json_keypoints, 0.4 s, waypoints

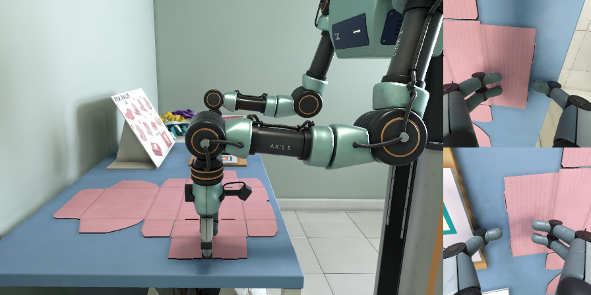R 469 -252 21, 0 14 -99, 0 99 14, 43, tips 0 -31 129, 12 29 130, -12 29 130. L 465 270 23, 0 -14 -99, -1 99 -14, 44, tips 0 31 130, 12 -30 130, -12 -30 130. Base. Camera 434 872 373, 1 -97 -24, -100 -1 0
{"right": {"points": [468.8, -269.2, 140.1, 468.8, -283.5, 16.9, 468.5, -221.0, 25.8], "thumb": [0.0, -30.8, 129.3], "index": [11.5, 29.5, 130.1], "middle": [-11.5, 29.5, 130.1]}, "left": {"points": [464.9, 287.0, 141.3, 465.1, 301.5, 18.0, 465.6, 238.4, 27.1], "thumb": [0.0, 31.0, 129.6], "index": [11.5, -29.8, 130.2], "middle": [-11.5, -29.8, 130.2]}, "base": [0.0, 0.0, 0.000]}

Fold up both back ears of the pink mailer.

{"right": {"points": [469.3, -268.6, 130.1, 469.4, -283.0, 6.9, 469.1, -220.3, 15.8], "thumb": [0.0, -30.3, 129.4], "index": [11.5, 29.7, 130.2], "middle": [-11.5, 29.7, 130.2]}, "left": {"points": [464.9, 285.5, 131.5, 465.1, 300.0, 8.2, 465.6, 237.0, 17.2], "index": [11.5, -29.7, 129.7], "middle": [-11.5, -29.7, 129.7]}}
